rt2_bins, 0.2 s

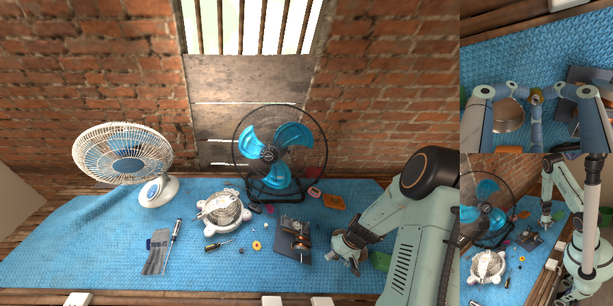R 322 -245 800, 0 0 -100, 68 73 0, 22, tips 0 -20 132, 16 9 132, -16 9 132. Base. Camera 57 211 1569, 80 1 -60, 1 -100 0

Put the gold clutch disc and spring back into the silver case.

0 144 140 155 128 127 130 242 128 130 127 126 127 127 129 128 128 128 128 128
